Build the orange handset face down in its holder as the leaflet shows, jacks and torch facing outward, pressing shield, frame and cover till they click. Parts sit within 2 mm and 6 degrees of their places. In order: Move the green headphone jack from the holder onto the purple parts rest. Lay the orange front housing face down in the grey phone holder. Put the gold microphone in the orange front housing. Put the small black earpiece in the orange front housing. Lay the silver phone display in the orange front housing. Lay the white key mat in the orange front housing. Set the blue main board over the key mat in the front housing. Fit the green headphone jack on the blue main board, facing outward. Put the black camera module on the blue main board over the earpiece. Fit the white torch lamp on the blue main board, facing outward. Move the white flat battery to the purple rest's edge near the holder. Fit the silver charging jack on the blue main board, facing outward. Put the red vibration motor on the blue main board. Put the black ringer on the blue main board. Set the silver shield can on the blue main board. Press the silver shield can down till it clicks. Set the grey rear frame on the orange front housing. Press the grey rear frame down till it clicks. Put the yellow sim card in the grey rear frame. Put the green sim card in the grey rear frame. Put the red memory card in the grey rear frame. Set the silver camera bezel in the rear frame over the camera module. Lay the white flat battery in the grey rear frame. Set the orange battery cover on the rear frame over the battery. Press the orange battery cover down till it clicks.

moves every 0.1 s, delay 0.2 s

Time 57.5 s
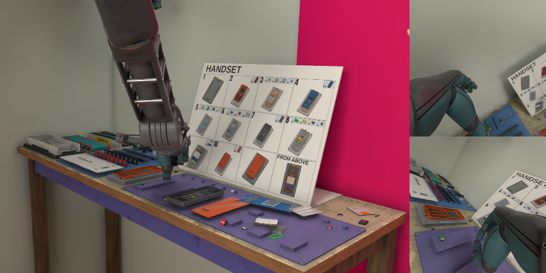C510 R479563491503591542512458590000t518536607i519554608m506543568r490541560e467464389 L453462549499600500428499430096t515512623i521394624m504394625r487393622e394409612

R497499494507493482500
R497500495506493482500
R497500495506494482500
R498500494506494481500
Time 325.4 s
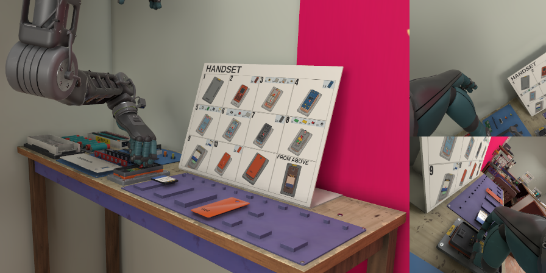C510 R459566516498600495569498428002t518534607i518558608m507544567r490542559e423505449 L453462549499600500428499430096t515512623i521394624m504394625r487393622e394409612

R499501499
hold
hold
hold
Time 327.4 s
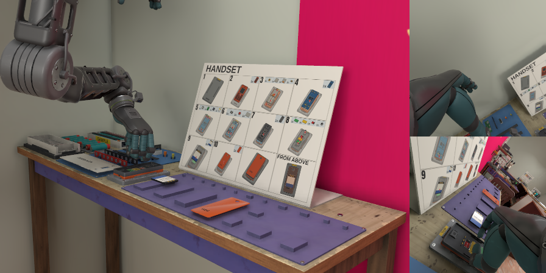C510 R457562514497600495569498428006t518532607i518562608m507543574r490540566e422504447 L453462549499600500428499430096t515512623i521394624m504394625r487393622e394409612

R509497495500498500500t500502499i500498499
R525493485500495500500t500503499i500497499m500500497r500501498
R541492475501492500500t500501499i500499500m499500500r499500500
R551493468501490500500t500502499i500498499m500500498r500500498e530497463
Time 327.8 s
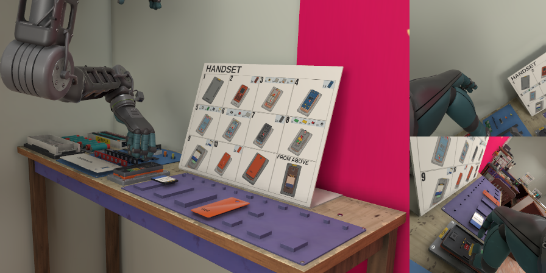C510 R459561513497600495570498429005t518532606i518561607m507543574r490540566e423504446 L453462549499600500428499430096t515512623i521394624m504394625r487393622e394409612

R554496465501489500500t500500501i500501501m500500502r500500502e533493459
R556499464501488499500r500500501e531489459
R553501463501488499500t500499501e527485459
R551501461501489499500e526482459
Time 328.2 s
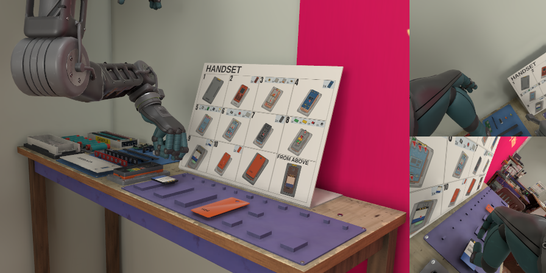C510 R480559500498600496580499440002t518534606i518560608m506543573r490540565e434503432 L453462549499600500428499430096t515512623i521394624m504394625r487393622e394409612

R548501460502490499500e524479460
R545502459501490499500e521476461
R542503459501490500500e519474464
R540504458501491500500e518472466
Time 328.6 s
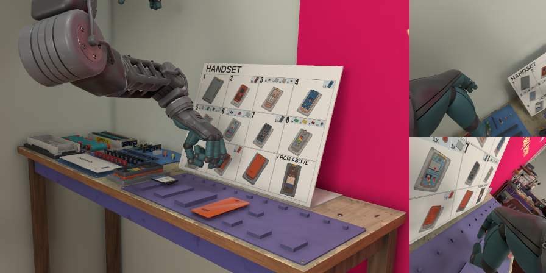C510 R501559485500600497589499454003t518533607i518561608m506543574r490540566e445496415 L453462549499600500428499430096t515512623i521394624m504394625r487393622e394409612

R538503459501491499500e517471469
R535503460501491499500e515471473
R534504462501492499500e514472477
R533504464501493499500e514475481
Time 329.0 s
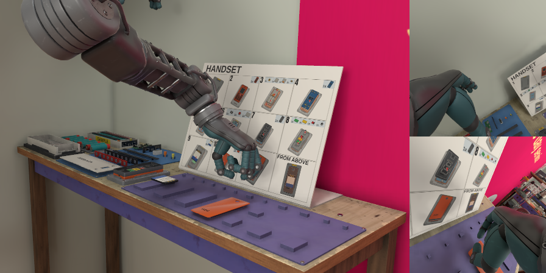C510 R518561468501600498594499466004t518533607i518561608m506543574r490540566e453484401 L453462549499600500428499430096t515512623i521394624m504394625r487393622e394409612

R533504466500493499500e514477485
R533504469500492499500e515480489
R533505474501492499500e516484494
R534505479501493499500e517488498
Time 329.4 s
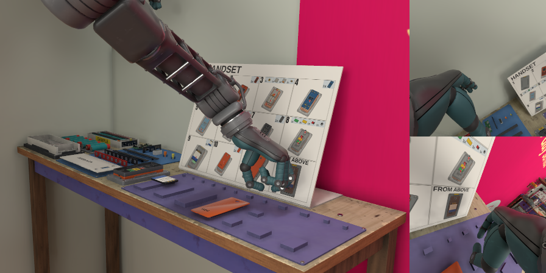C510 R532563454502600499597498477004t518533607i518561608m506543574r490540566e459474393 L453462549499600500428499430096t515512623i521394624m504394625r487393622e394409612

R534506484500494499500
R535506491500494499500
R534507497501494500500
R533507502501495500500
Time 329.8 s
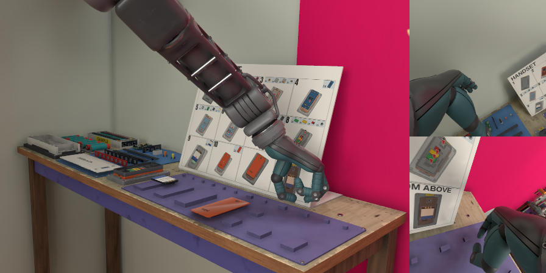C510 R546565446503600500599497487004t518533607i518561608m506543574r490540566e466468392 L453462549499600500428499430096t515512623i521394624m504394625r487393622e394409612

R531507507500496499500
R528508511500496499500
R524507512500496500500
R519506510500497500500
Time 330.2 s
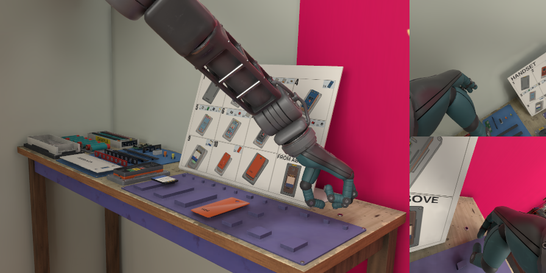C510 R560568448503600501600497494004t518533607i518561608m506543574r490540566e474470398 L453462549499600500428499430096t515512623i521394624m504394625r487393622e394409612

R512504507
hold
hold
hold
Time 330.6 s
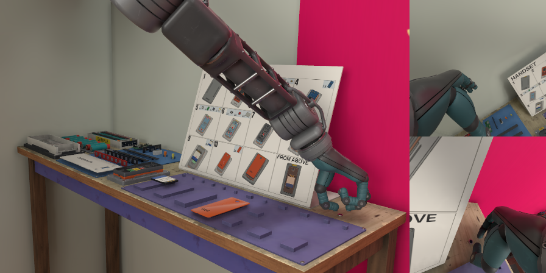C510 R566570451503600501600497498004t518533607i518561608m506543574r490540566e479474404 L453462549499600500428499430096t515512623i521394624m504394625r487393622e394409612

hold
R500505504
R501509508
R501510507
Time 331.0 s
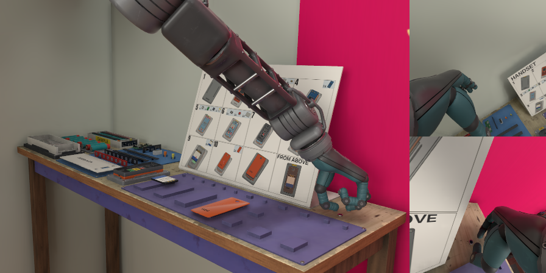C510 R566571451503600501600497498004t518533607i518561608m506543574r490540566e479474404 L453462549499600500428499430096t515512623i521394624m504394625r487393622e394409612

R500507503
hold
hold
hold
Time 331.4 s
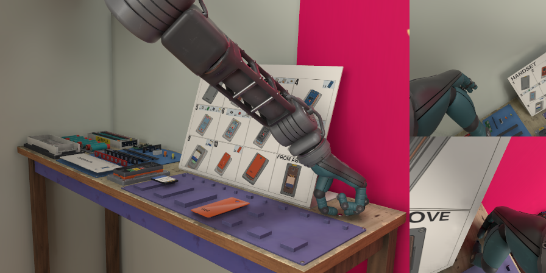C510 R567574454504600501600497498003t518533606i518561608m506543574r490540566e478477407 L453462549499600500428499430096t515512623i521394624m504394625r487393622e394409612

Rt500505500i500495500
hold
Ri501495500
Rt500498500i500499500
R499502499500500500500t500500499i500498499m500500499
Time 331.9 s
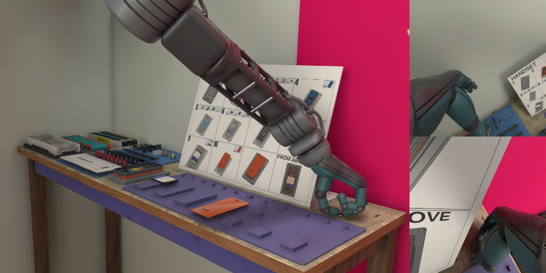C510 R567574454504600501600496498000t518536606i518557608m506543574r490540566e478477407 L453462549499600500428499430096t515512623i521394624m504394625r487393622e394409612

Rt500502497i500496497m500500497r500500497
Rt501504498i501496498
R499501500500500500500t501505498i501495498m500500497r500500497
Rm500500497r500500497
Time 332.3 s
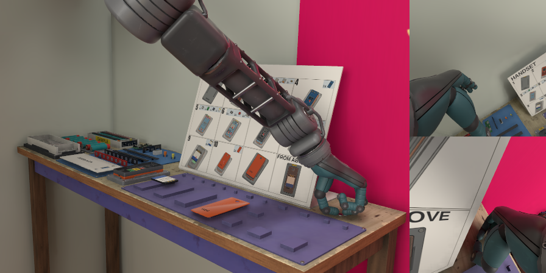C510 R567574454504600501600496498000t518536606i519557607m506543572r490540564e478477407 L453462549499600500428499430096t515512623i521394624m504394625r487393622e394409612

Rt500505498m500500497
R499500500m500500497r500500497
R499498500
R500493500m500500497r500501497
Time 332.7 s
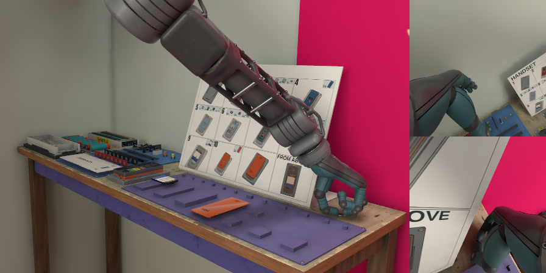C510 R567574454504600501600496498000t518536606i519557608m507543569r490540561e478478407 L453462549499600500428499430096t515512623i521394624m504394625r487393622e394409612

R501486500t501504498m500500497
R501486500t500502499i500497499e505488492
R500493500i500498499m500501500r500501500e504492495
Rm500501502r500501501
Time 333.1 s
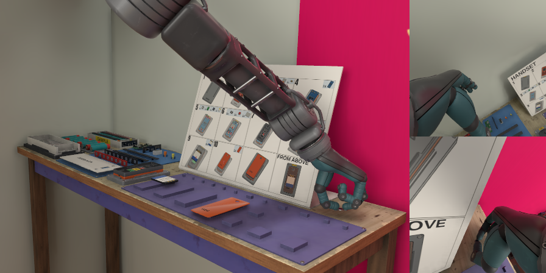C510 R567570454504600501600496498000t518536606i519556608m507543565r490541558e478476406 L453462549499600500428499430096t515512623i521394624m504394625r487393622e394409612

Rr500500502
Rm500500502
R497499496500499500500
R491497490500498500500
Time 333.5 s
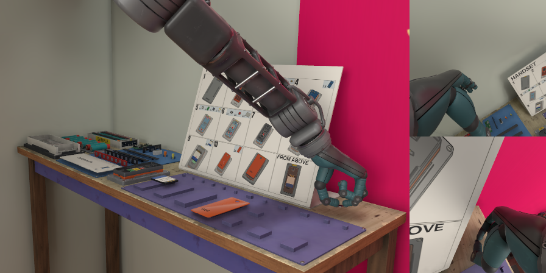C510 R567569454504600501600496498000t518536606i518556608m507544566r490542559e479474405 L453462549499600500428499430096t515512623i521394624m504394625r487393622e394409612

R485496483500497500500
R482496479500496500500
R479497478500495500500
R478496478500495500500
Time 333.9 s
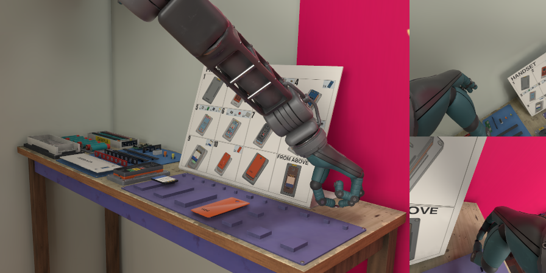C510 R562568449504600501600496501000t518536606i518556608m507544567r490541559e478471400 L453462549499600500428499430096t515512623i521394624m504394625r487393622e394409612

R477496479500495501500
R476496479500494501500
R474496480500493501500
R472496481499492500500
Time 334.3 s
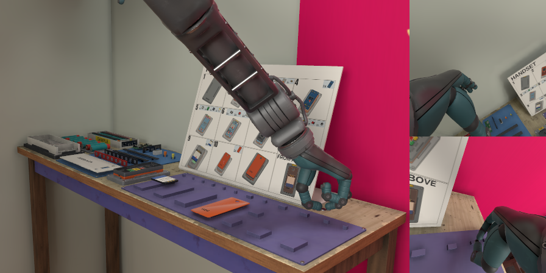C510 R553566440503600502600497508000t518536606i518556608m507544567r490541559e473463392 L453462549499600500428499430096t515512623i521394624m504394625r487393622e394409612

R471496484500491500500e483482485
R468496486500489501500
R466496492500487501500
R464496500499484501500
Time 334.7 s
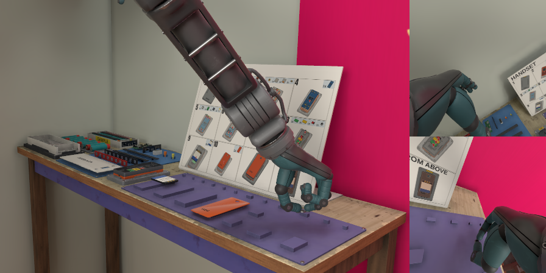C510 R541565432503600502598497521000t518536606i518556608m507544567r490541559e466455385 L453462549499600500428499430096t515512623i521394624m504394625r487393622e394409612

R464497510500482501500r500500501e483490491
R466496520500482501500i500497499e481498494
R469497529500482501500t500503499e485503497
R472497536500481501500t500502499e498501500
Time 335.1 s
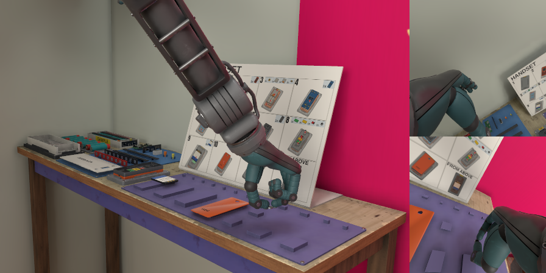C510 R527563433502600501590498543000t518536606i518556608m507544567r490541560e459449380 L453462548499600500428499430096t515512623i521394624m504394625r487393622e394409612

R476498540500481501500
R477498543500481501500
R477498546500480501500
R477498548500480502500
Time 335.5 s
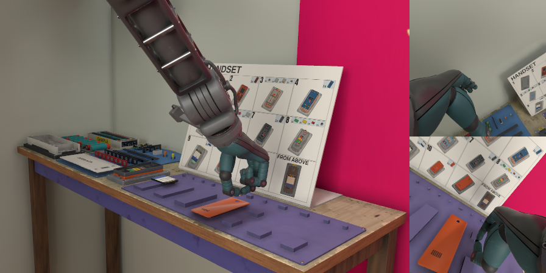C510 R515562448501600501576499565000t518536606i518556608m507544567r490542560e457450380 L453462549499600500428499430096t515512623i521394624m504394625r487393622e394409612

R477498550501480502500i501497498
R476498551501479501500t501503499r500500499
R473499552501477501500t501504498i501496497m500500499
R471499551500476502500m500500498r500501498e534510524
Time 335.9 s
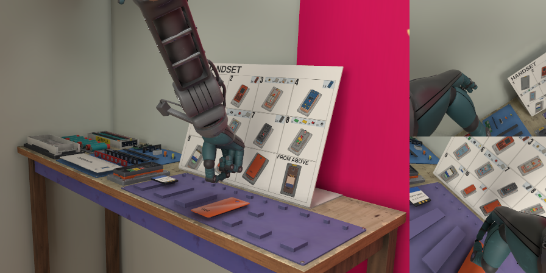C510 R505561468499600501554500584000t518535606i519556608m507544567r490542560e470450384 L453462549499600500428499430096t515512623i521394624m504394625r487393622e394409612

R469499550500475502500t500505498i500495498m500500497r500501498e525517524
R464500551501473502500t500506497i501495497r500501498e517524524
R461501550502472502500m500501498r500501498e512529526
R459501550502470502500e512531530
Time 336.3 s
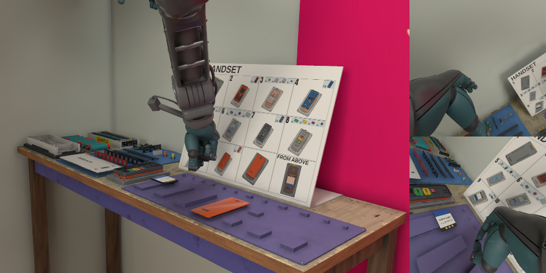C510 R492561489497600500521501598000t518535606i519556608m507544565r490542558e483455393 L453462549499600500428499430096t515512623i521394624m504394625r487393622e394409612

R458503550502469502500m500501499e512533536
R459506552502468502500
R464508548502471502500
R474509540502477502500
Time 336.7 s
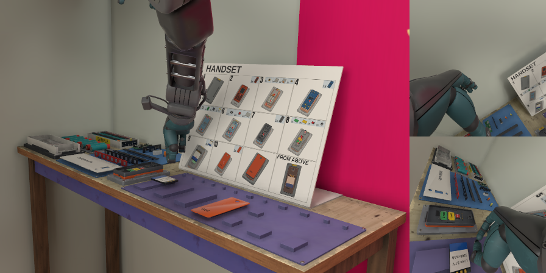C510 R475562509495600500479499598000t518535606i519556608m507545563r490543556e487468406 L453462549499600500428499430096t515512623i521394624m504394625r487393622e394409612

R485508525501485501500
R494504511
Ri501495498r500500499
Rt500504499i500497499r500499500
